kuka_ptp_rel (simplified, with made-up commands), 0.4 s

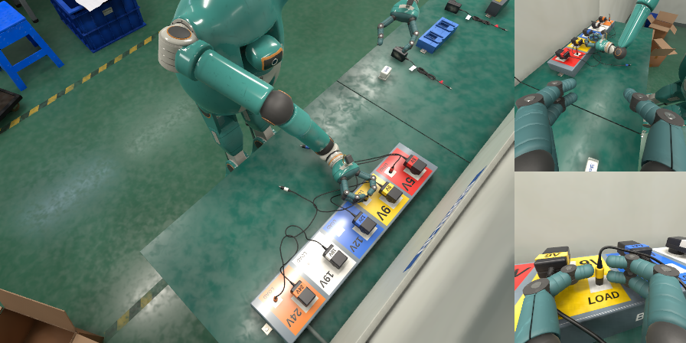R joints 94 7 -135 66 -161 86 56, 653 -79 875, 96 -27 0, -27 -96 4, 15, tips 0 -17 129, 12 15 130, -12 16 130. L joints -1 84 13 100 -39 67 -162, 400 360 1045, 30 -81 -50, -94 -35 0, 68, tips 0 43 145, 12 -42 146, -12 -42 146. Torso joints 479. Base. Camera 745 -630 1841, -37 34 -86, 72 69 -3

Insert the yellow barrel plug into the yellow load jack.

R: PTP_REL {A1 0.81, A2 0.12, A3 0.37, A4 3.27, A5 0.31, A6 2.64, A7 0.50}
R: GRIP(28.5)
R: SET_thumb({thumb_x 0.0, thumb_y -5.6, thumb_z -0.2})
R: SET_index({index_x 0.0, index_y 1.1, index_z 0.0})
R: SET_middle({middle_x 0.0, middle_y 1.4, middle_z 0.1})
L: PTP_REL {A1 -0.16, A2 -0.01, A3 0.20, A4 0.03, A5 0.03, A6 0.03, A7 -0.02}
L: GRIP(68.1)
